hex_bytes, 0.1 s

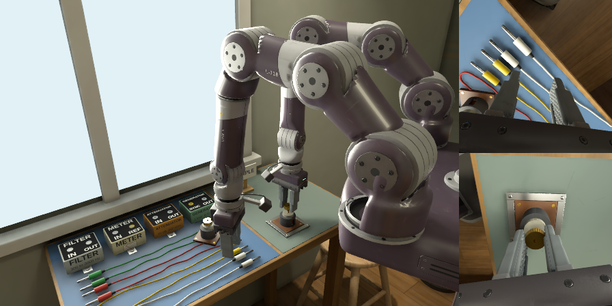R 159 602 900, 0 100 0, -72 0 69, 27. L -16 594 709, 1 100 -1, -34 0 -94, 44. Camera 675, -1 42 91, 100 3 0

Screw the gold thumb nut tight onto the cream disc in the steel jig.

7F5804835800800800D41800800800800800800894
